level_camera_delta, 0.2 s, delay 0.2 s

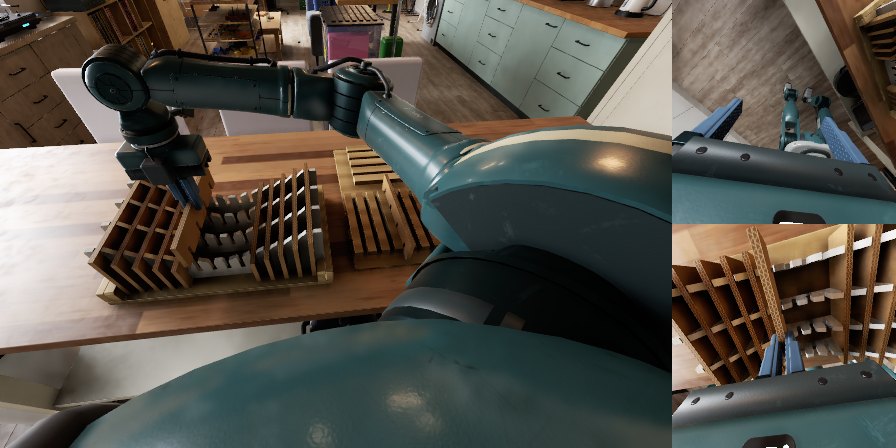R -260 334 345, 0 100 0, 99 0 11, 7. L -377 167 -50, 0 100 0, 70 0 72, 110. Base. Head -46 49. Camera 462, 0 75 66, 100 0 0

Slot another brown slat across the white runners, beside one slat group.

R500518501500500500493 L500500500 B500500500
